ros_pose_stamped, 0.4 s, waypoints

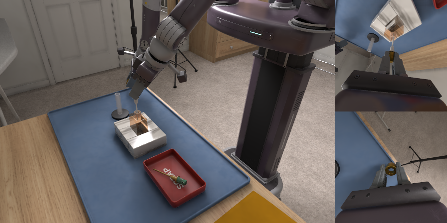R 422 -338 809, 27 -43 -86, -47 -84 27, 29. L 536 -27 943, 32 -41 -85, 79 62 0, 13. Base. Camera 800 572 1323, -44 -69 -57, -84 54 -1
right_pose: {position: {x: 0.4217, y: -0.3384, z: 0.8085}, orientation: {x: 0.942, y: -0.212, z: 0.184, w: 0.187}}
right_gripper: {position: 0.0289}
left_pose: {position: {x: 0.5362, y: -0.0269, z: 0.9435}, orientation: {x: 0.422, y: 0.865, z: -0.117, w: 0.244}}
left_gripper: {position: 0.0130}
base: {forward: 0.0000, left: 0.0000, turn_left: 0.000}

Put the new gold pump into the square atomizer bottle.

right_pose: {position: {x: 0.4215, y: -0.3384, z: 0.8086}, orientation: {x: 0.941, y: -0.212, z: 0.184, w: 0.187}}
right_gripper: {position: 0.0000}
left_pose: {position: {x: 0.5349, y: -0.0267, z: 0.9004}, orientation: {x: 0.422, y: 0.865, z: -0.116, w: 0.246}}
left_gripper: {position: 0.0000}
base: {forward: -0.0001, left: -0.0003, turn_left: 0.000}
